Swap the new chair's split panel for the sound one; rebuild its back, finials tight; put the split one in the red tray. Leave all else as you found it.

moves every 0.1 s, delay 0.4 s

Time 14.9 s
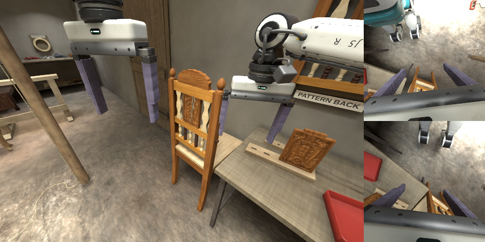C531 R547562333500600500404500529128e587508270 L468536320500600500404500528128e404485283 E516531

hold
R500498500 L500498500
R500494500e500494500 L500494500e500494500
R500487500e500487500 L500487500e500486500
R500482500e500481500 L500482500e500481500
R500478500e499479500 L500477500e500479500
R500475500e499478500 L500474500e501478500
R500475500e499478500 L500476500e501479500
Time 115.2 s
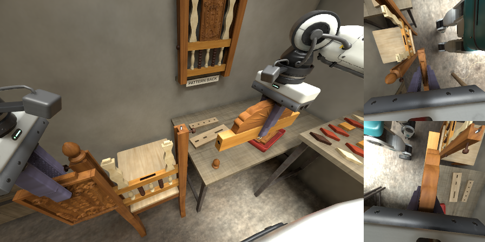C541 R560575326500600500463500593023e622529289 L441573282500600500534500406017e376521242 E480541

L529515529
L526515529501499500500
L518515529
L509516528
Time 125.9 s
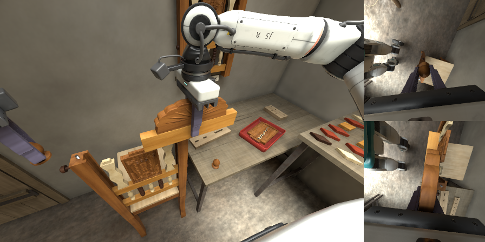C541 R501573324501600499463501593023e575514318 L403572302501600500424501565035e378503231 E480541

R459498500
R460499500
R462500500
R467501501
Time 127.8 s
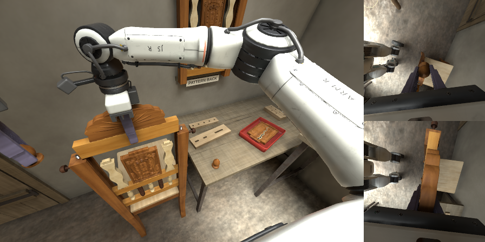C541 R460580324500600500463500593023e535516318 L402572301501600500424500565035e377503230 E480541

hold
R500499500
hold
hold
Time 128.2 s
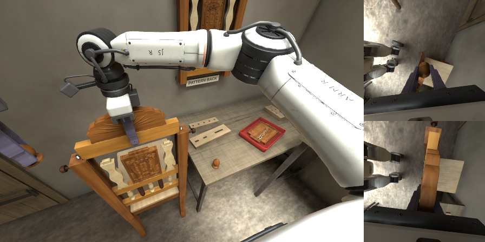C541 R461583324500600500464500593023e535517319 L402572301501600500424500565035e377503230 E480541

R500509500
R500518500
R500520500
R500516500
R501513500
R500510500
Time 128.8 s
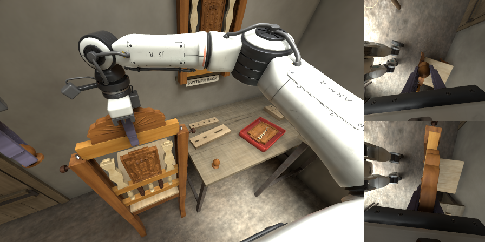C541 R460586324500600500464500593023e535519319 L402572301500600500424500565035e377504230 E480541

R500509500
R500508499
R500504499
R500501500
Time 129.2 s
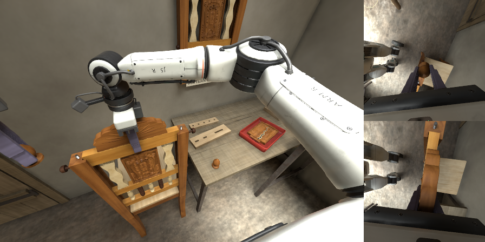C541 R461593324500600500464500593023e536523320 L402572301501600500424500565035e377503230 E480541

R500501500
hold
R500499500
hold
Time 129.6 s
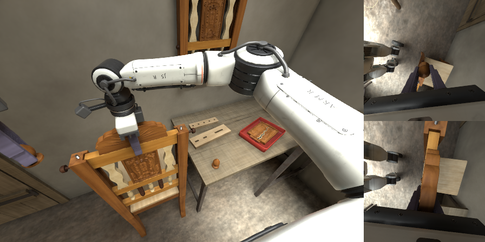C541 R460596324500600500464500593024e535524320 L402572301500600500424500565035e377504230 E480541

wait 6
R500498500500500500537
R500500500
hold
hold
hold
hold
hold
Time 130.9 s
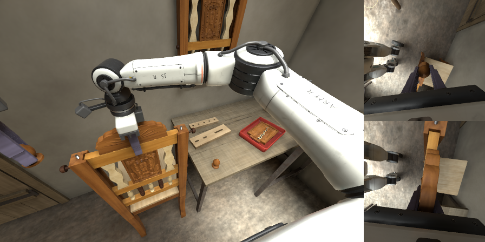C541 R460596324500600500464500593024e535524320 L402572301501600500424500565035e377503230 E480541

R500491500
R500476500
R500461500
R500450499
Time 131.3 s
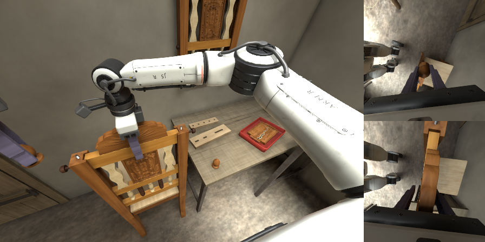C541 R460596324500600500464500593060e535524320 L402572301500600500424500565035e377504230 E480541

R502444500
R505442501
R515451505500499500500
R527464509500497500500
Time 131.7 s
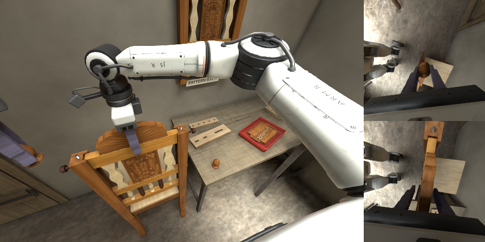C541 R460583324500600500464500593060e535516318 L402572301501600500424500565035e377504230 E480541

R541480514500493499500
R553493518500488499500
R560501521500485500500
R563504522500485500500e557508503
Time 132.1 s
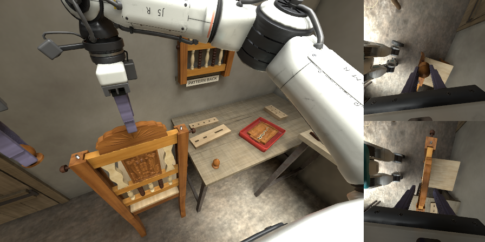C541 R465560326500600500462500593060e541507317 L402572301501600500424500565035e377504230 E480541

R563504522500485499500e556502495
R563504521500484499500e553502491
R562505520499484499500e549508490
R560507520499485499503
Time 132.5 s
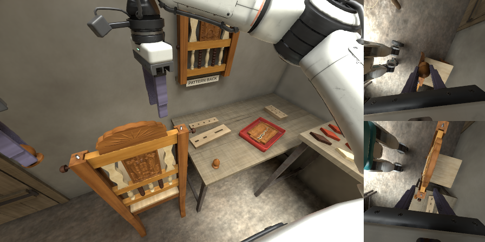C541 R489557334499600501446499584060e564509319 L402572301501600500424500565035e377504230 E480541

R554513519500485499500
R548521516500484499500
R539530513500484499500
R530539510500485499505
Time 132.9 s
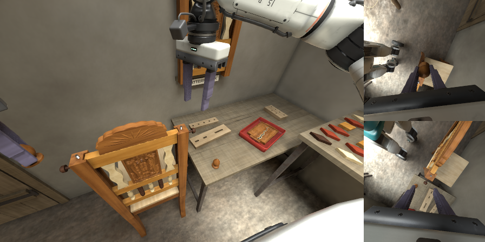C541 R517559343499600500427499569060e587513314 L402572301501600500424500565035e377504230 E480541

R522548507500485499500
R514556505501484499500e514520494
R509562503501484500500e511519495
R507565502500485500504e507519497
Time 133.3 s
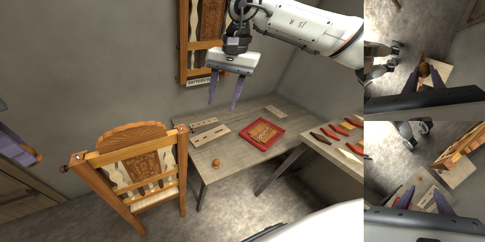C541 R535568349499600500414500552063e597520311 L402572301501600500424500565035e377504230 E480541

R506566501500485500500
R506566501500485500500
R506565501500487500500
R505565501501490500500
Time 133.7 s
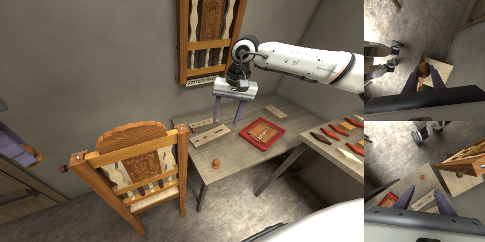C541 R543596351500600500404500527070e605531308 L402572301501600500424500565035e377504230 E480541

R505566501501494500500
R505565501e488521506
R504547501
R502520501
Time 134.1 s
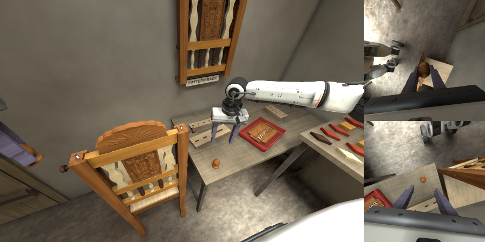C541 R546626352500600499400500506069e603541309 L402571301500600500424500565035e377503230 E480541

hold
hold
hold
hold
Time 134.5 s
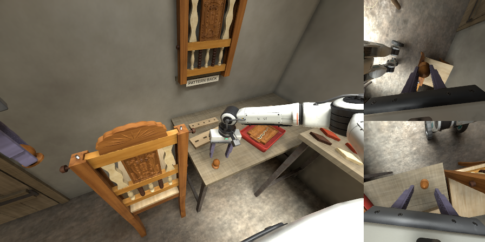C541 R548650352501600500400501502069e600548310 L402572301500600500424500565035e377504230 E480541

R500513500
R500527500500500500491
R500530500
R500527501500500500483
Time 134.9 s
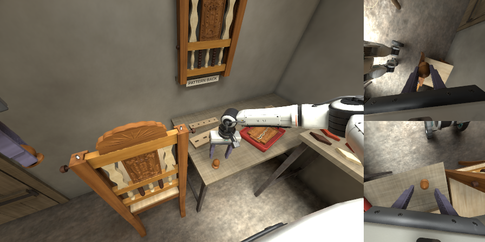C541 R548650352500600500400500502069e600548310 L402572301501600500424500565035e377504230 E480541

R499526500
R500524500
R500514500
R500504500
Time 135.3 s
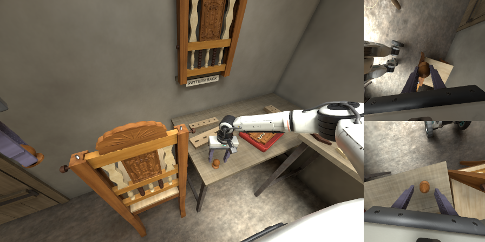C541 R548662352501600500400501502055e596554312 L402572301500600500424500565035e377504230 E480541

hold
R500500500
R500500500500500500472
hold
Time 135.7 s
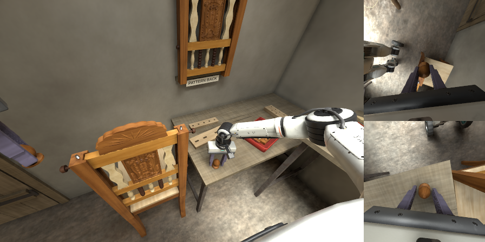C541 R548668352500600500400500502052e593557312 L402572301501600500424500565035e377504230 E480541

hold
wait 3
R500497500
R500485500
R500472501500499500500
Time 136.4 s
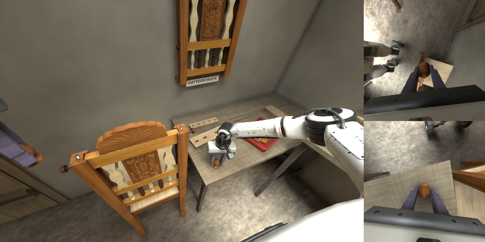C541 R548668352500600500400500502035e594557312 L402572301501600500424500565035e377504230 E480541

R499464501500495500500
R498460499500491500500
R498453499500488500500
R497447499499485500500e512476496
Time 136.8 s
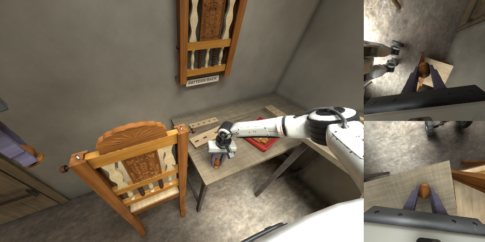C541 R548664352500600500400500502035e596554311 L402572301501600500424500565035e377504230 E480541

R495443499499484500500e509474497
R494440499499484500500
R494438499499485500500
R495438499499485499500
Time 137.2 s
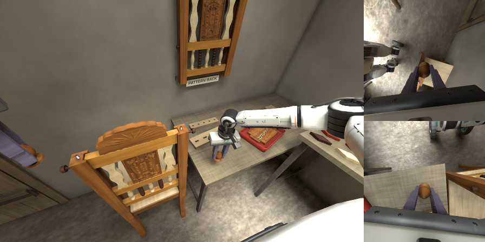C541 R547644352500600501401500487035e602545309 L402572301501600500424500565035e377504230 E480541

R495438499500485499500
R494438499500484500500
R493439498499484500500
R492442498499485500500e491479504
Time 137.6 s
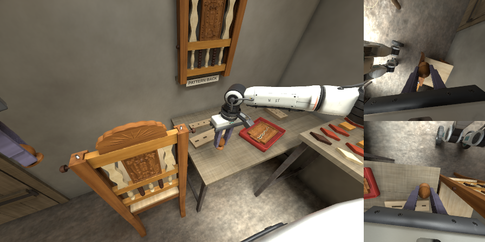C541 R544617352500600500407500463035e605535308 L402572301501600500424500565035e377503230 E480541

R486448497500485500500e487478506
R478456494500485500500 L502500501
R470467492500485499500 L511500505
R462477490500484500500 L521500509
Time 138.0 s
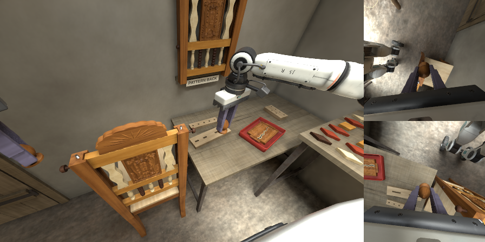C541 R541589351500600500419500442035e603527308 L402572301500600500424500565035e377503230 E480541

R453487487500484500500 L526500511
R446494485500485500500e462490514 L527500511
R446500485500485500500e459492513 L526500510
R451503486500486501500e463496510 L524500510
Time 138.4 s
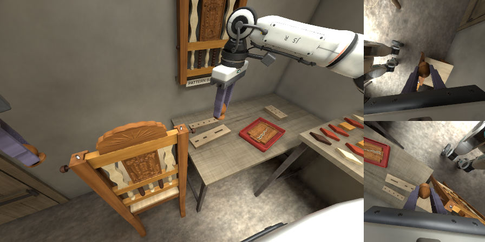C541 R533573349500600500433500426035e597521312 L404572302501600500424500565035e378503232 E480541

R464508489500491501500e473500507 L519503508
R478511493 L513507505
R489514497500499501500 L506509502
R497515500 L501510500
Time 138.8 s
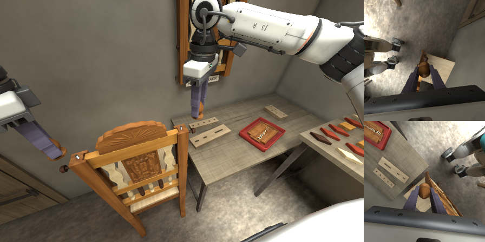C541 R510569342501600500452501412035e580516318 L416572307500600500424500565035e383500239 E480541

R500510500 L500507500
hold
hold
hold
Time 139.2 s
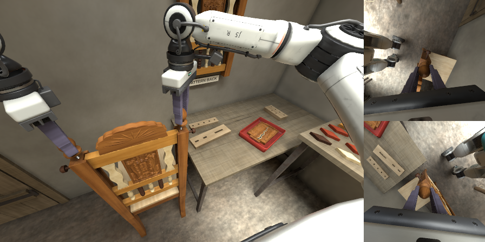C541 R499575339500600500460500408035e571518321 L422575309500600500424500565035e385501243 E480541

R501500501 L500500500
R501501501 L499501500
R501505501 L499505500
R500507500 L500507500
R500505500 L500505500
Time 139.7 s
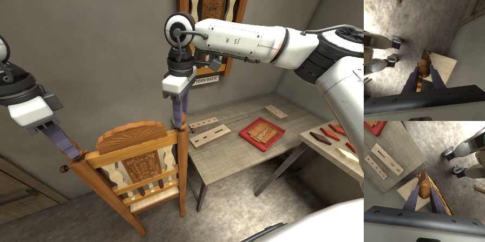C541 R499576339500600500460500408035e571519321 L422576309500600500424500565035e385501244 E480541

hold
L500501500
hold
L500500500
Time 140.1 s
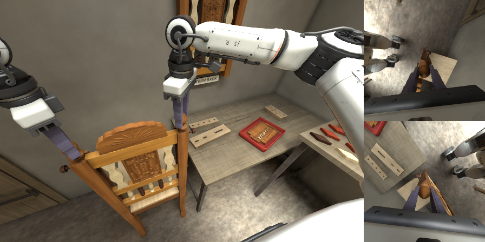C541 R499578340500600500460500408035e572520321 L422578309501600500424500565035e385502244 E480541

R500500500
R500496500
hold
R499497499
hold
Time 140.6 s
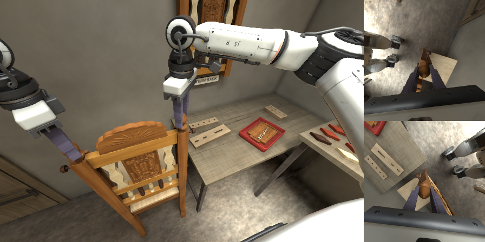C541 R499578340500600500460500408035e572520321 L422579309500600500424500565035e385502244 E480541

hold
R500504500
R500508500
hold
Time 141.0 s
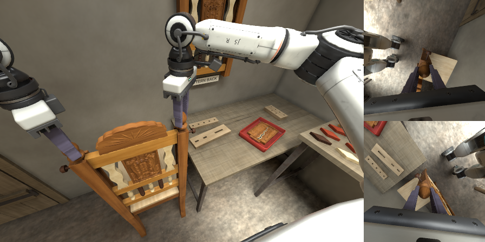C541 R499577339500600500460500408035e571519321 L422579309500600500424500565035e385502244 E480541

R500502500
hold
hold
R500502500 L500503500
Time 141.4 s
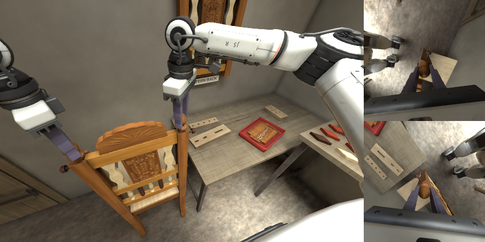C541 R499579339500600500460500408035e572520321 L422579309500600500424500565035e385502244 E480541

R500504500500504500500 L500505500500504500500
R500504500500525500500 L500504500500524500500
R501501500500547500500e501493498 L500502500500546500500
R501501501500556500500 L499502500500557500500
R501501501500558500500 L499502500500559500500e497508501
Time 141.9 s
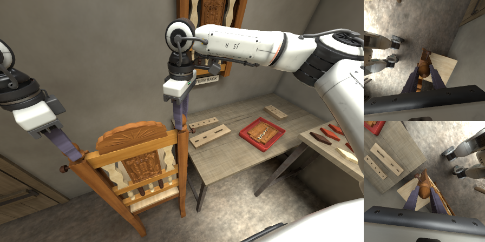C541 R499580339500600500458500409035e572520321 L422580309501600500426500567035e385502244 E480541

R501501501500559500500 L499502500500559500500
R501502500500559500500 L499502500501559500500
R501502500500558500500e501493498 L499502500501558500500
R502502500499558500500 L499502500501558500500
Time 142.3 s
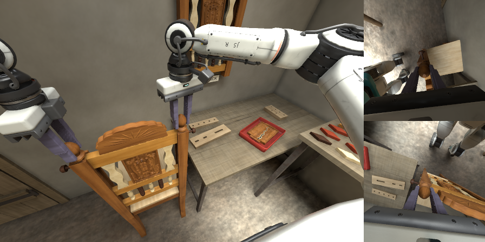C541 R499579339500600500406500466035e572518321 L422579309501600499495501600035e383506245 E480541

R502501500500559500500 L499502500501559500500
R502501500500559500500 L499502500501559500500e497506500
R502501500500558500500 L499502499500559500500
R502501500500558500500e500491497 L499502499500559500500
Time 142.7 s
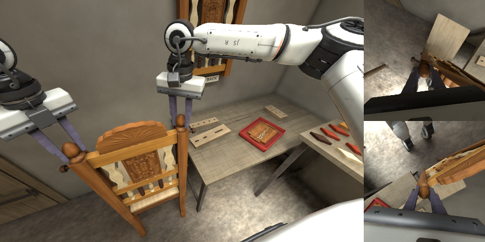C541 R499580339500600500409500542035e571516320 L422580309500600499567501574035e382509246 E480541

R502501500500558500500 L499502499500559500500
R502501500500558499500 L499502499500559500500
R502501500499558499500 L499502499500559500500e498506500
R502501500499559500500e499490496 L499502499500558500500
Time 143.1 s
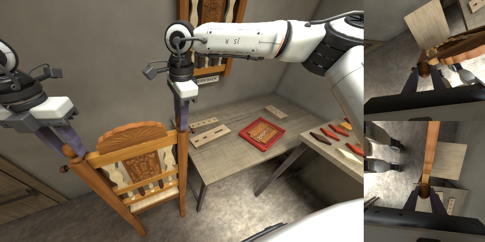C541 R499580339500600500487500599035e571512319 L422580309499600500599501483035e381513246 E480541

R502501499499559500500 L499502499500558500500
R501501499499558500500 L499502499500559501500
R501501499499558500500 L499502499500559501500
R501501499499559500500 L499502500500559501500e499504501
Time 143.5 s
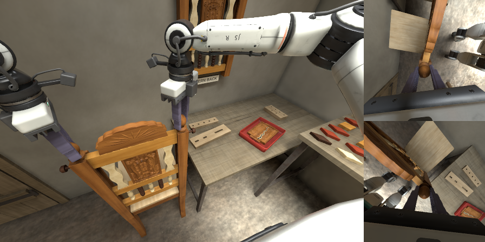C541 R499580340500600500561500579035e571510318 L422580309500600501558501418035e380515246 E480541

R501501500499558500500 L499502500500559500500
R501501500500558500500e497488495 L499502500500559500500
R501501500500558500500 L499502500500559500500
R501501500500558500500 L499502500500559500500
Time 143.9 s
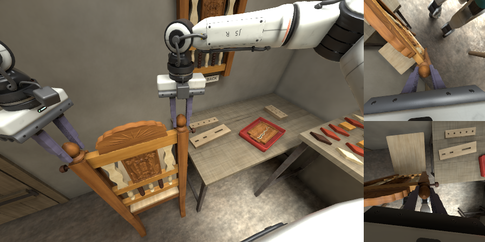C541 R499580339500600500600500490035e570504316 L422580309500600501462500407035e380519247 E480541

R501502500500559500500 L499502500500558500500e499504500
R501502500500555500500 L499502500500554500500
R501501500500533500500 L499502500500534500500
R501501500500511500500 L499502500500512500500
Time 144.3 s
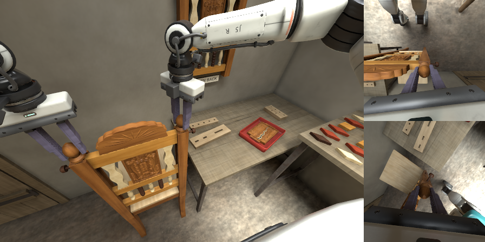C541 R499580339500600500564500424035e569501315 L422580309500600500408500461035e379521248 E480541

hold
hold
L500500500
hold
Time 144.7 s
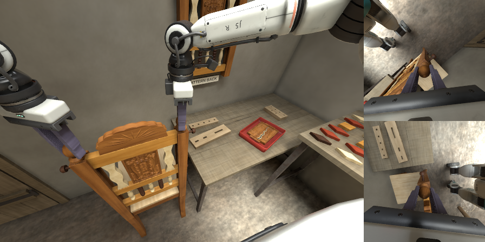C541 R499580339499600500506500400035e568497313 L422580309500600500403500523035e379522248 E480541

hold
hold
R501502500500500499513 L500500500500500500513
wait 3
R501502500500499500500
hold
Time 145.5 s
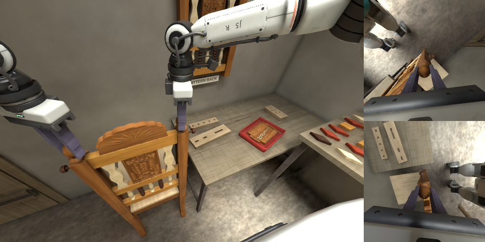C541 R499580339500600500505500400035e567497313 L422580309500600500403500524035e379522248 E480541

R499499500500498500500 L500500500500498500500
R499499500500481500500 L499501500500481500500
R500500500500458500500 L499502500500459500500
R500500500500446500500 L500501500500447500500
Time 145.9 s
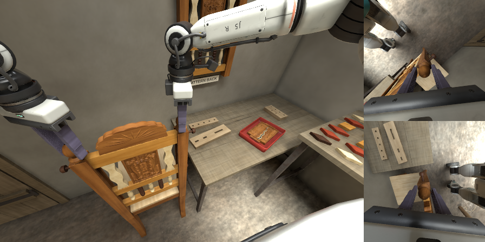C541 R499581339500600500506500400048e568497313 L422580309500600500403500524048e379522248 E480541

R500500500500444500500 L500500500500444500500e501493499
R500500500500444500500 L500500500500444500500
R500500500500443500500 L500500500500444500500
R500500501500443500500e503508503 L500500500500444500500
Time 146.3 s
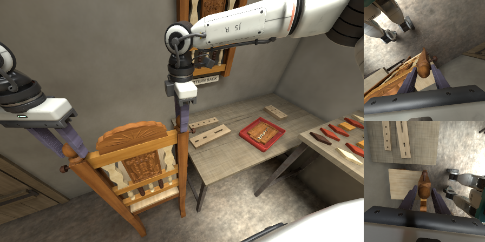C541 R499580339500600500547500412048e569501314 L422581309500600500402500482048e379522247 E480541

R500500501500444500500 L500499500500444500500
R500500500500444500500 L500499500500444500500
R500500500500443501500 L500500500500444500500e501494499
R501500500500443500500 L500500500500444500500
